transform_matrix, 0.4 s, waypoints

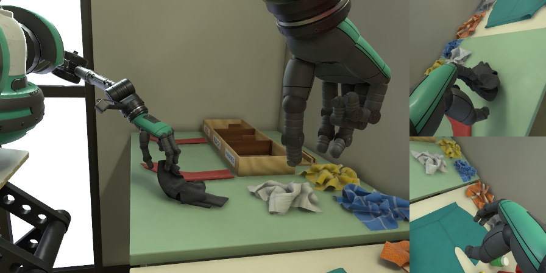R 503 -380 278, -1 1 -100, 89 45 0, 49, tips 15 15 125, 23 79 126, 6 79 126, -10 40 66, -22 39 59. L 382 131 77, 12 -10 -99, -80 58 -16, 40, tips 15 -19 124, 23 -74 125, 6 -74 125, -10 -40 66, -21 -39 60. Base. Camera 312 -685 377, 22 94 -26, 98 -21 4
right matrix: -0.447 0.894 -0.006 0.503 0.894 0.447 0.007 -0.380 0.009 -0.002 -1.000 0.278; gripper: 0.049; thumb: 0.015 0.015 0.125; index: 0.023 0.079 0.126; middle: 0.006 0.079 0.126; ring: -0.010 0.040 0.066; little: -0.022 0.039 0.059
left matrix: -0.593 -0.796 0.123 0.382 -0.805 0.584 -0.101 0.131 0.009 -0.160 -0.987 0.077; gripper: 0.040; thumb: 0.015 -0.019 0.124; index: 0.023 -0.074 0.125; middle: 0.006 -0.074 0.125; ring: -0.010 -0.040 0.066; little: -0.021 -0.039 0.060
base: 0.000 0.000 0.000

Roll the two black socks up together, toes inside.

right matrix: -0.447 0.895 -0.004 0.503 0.895 0.447 0.004 -0.380 0.006 -0.002 -1.000 0.278; middle: 0.006 0.079 0.125; little: -0.021 0.038 0.059
left matrix: -0.647 -0.751 0.131 0.374 -0.762 0.636 -0.122 0.140 0.009 -0.179 -0.984 0.073; index: 0.024 -0.074 0.126; middle: 0.006 -0.075 0.126; ring: -0.010 -0.041 0.065
base: 0.000 0.000 -0.001
